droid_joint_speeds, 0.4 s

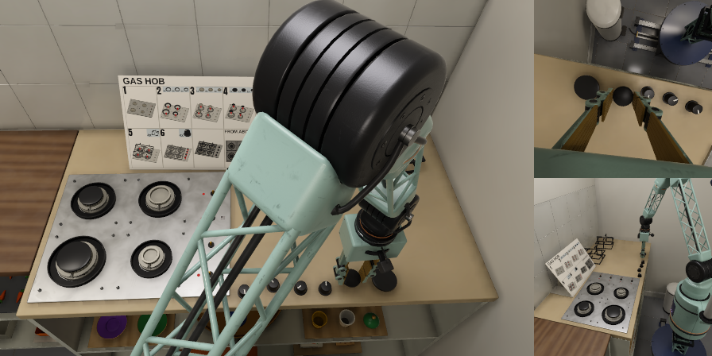R joints 48 31 122 0 26 -53, 451 -467 52, 0 0 -100, -9 100 0, 48. Torso joints 101. Camera 30 -201 1005, 61 -4 -79, -3 -100 3

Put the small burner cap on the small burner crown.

[-0.32, -0.23, 0.25, 0.00, -0.01, 0.31, 0.75, 0.000]
